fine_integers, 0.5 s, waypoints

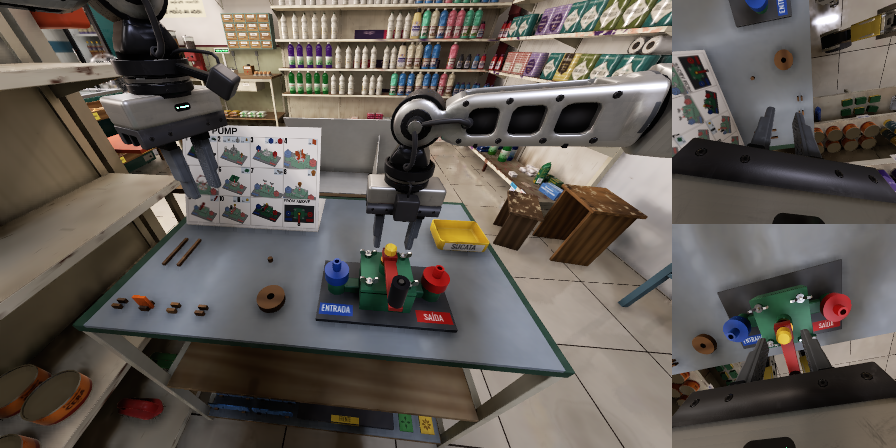R 427 -125 173, 0 0 -100, -14 -99 0, 46. L 436 180 292, 1 0 -100, -87 50 0, 26. Base. Head -3 38. Camera 126 -4 452, 79 -4 -62, -5 -100 0
42664,-12450,17314,-31315,2244,-5,4615,43609,17985,29221,-15666,27156,-5,2626,0,0,0,-510,6644

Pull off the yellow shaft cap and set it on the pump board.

42650,-12458,15642,-31302,2246,-38,615,42109,20443,26811,-19512,24527,-3,2626,-19,-1,0,-526,6624
